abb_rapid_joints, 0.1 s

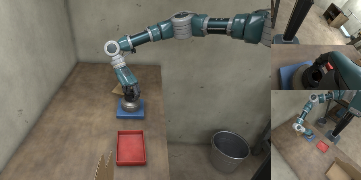R joints 79 41 -99 53 125 -92 -123, 552 -258 950, 0 1 -100, -66 75 1, 51, tips 15 14 124, 25 81 126, 6 81 125, -10 43 56, -22 42 51. Torso joints 793. Base. Camera 521 442 1486, 1 -81 -59, -100 -2 1
MoveAbsJ [79.5,40.8,-98.7,53.3,125.1,-92.0,-123.4], vmax, fine, tool0;
g_MoveTo 51.4;
Set_thumb [14.8,14.2,124.2];
Set_index [24.6,80.5,125.7];
Set_middle [5.5,80.7,125.5];
Set_ring [-10.0,43.2,55.9];
Set_little [-21.9,41.8,51.1];
Set_torso [793.3];
Set_base [0.0,0.0,0.0];

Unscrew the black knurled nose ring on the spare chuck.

MoveAbsJ [81.5,33.0,-103.4,48.1,117.2,-102.8,-146.6], vmax, fine, tool0;
g_MoveTo 36.7;
Set_thumb [14.2,33.4,121.0];
Set_index [22.8,68.6,124.5];
Set_middle [6.2,69.5,123.2];
Set_ring [-10.1,43.2,55.7];
Set_little [-21.5,41.8,51.0];
Set_base [-0.1,0.0,0.0];
